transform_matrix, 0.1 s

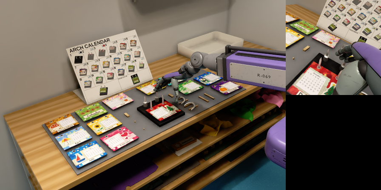R 649 148 106, 1 38 -93, 100 7 4, 93, tips 15 -16 118, 22 110 115, 4 112 120, -12 111 116, -29 107 94. Base. Camera -196 902 785, 69 -51 -51, -62 -78 -6
matrix: -0.084 0.996 0.012 0.649 0.923 0.073 0.377 0.148 0.375 0.043 -0.926 0.106; gripper: 0.093; thumb: 0.015 -0.016 0.118; index: 0.022 0.110 0.115; middle: 0.004 0.112 0.120; ring: -0.012 0.111 0.116; little: -0.029 0.107 0.094
base: 0.000 0.000 0.000

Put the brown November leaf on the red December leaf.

matrix: -0.084 0.996 0.012 0.650 0.923 0.073 0.377 0.147 0.375 0.043 -0.926 0.107; thumb: 0.016 -0.017 0.118; middle: 0.004 0.111 0.119; ring: -0.012 0.112 0.115
base: 0.000 0.005 0.000
